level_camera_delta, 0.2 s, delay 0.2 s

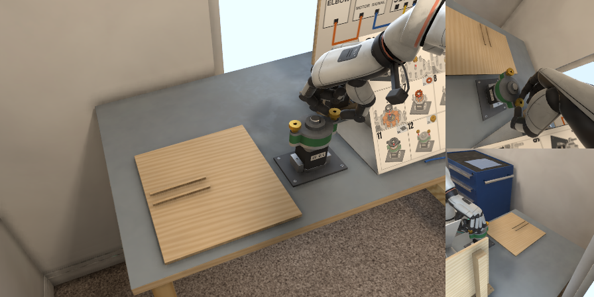R 208 513 653, 14 96 23, -86 0 51, 8, tips 24 45 154, 25 87 155, 9 62 103, -14 58 92, -30 56 83. Camera 635, -5 67 74, 100 7 0

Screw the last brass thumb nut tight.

R502500498500546500492t502518492i503484493m500500493r500501493l501501494
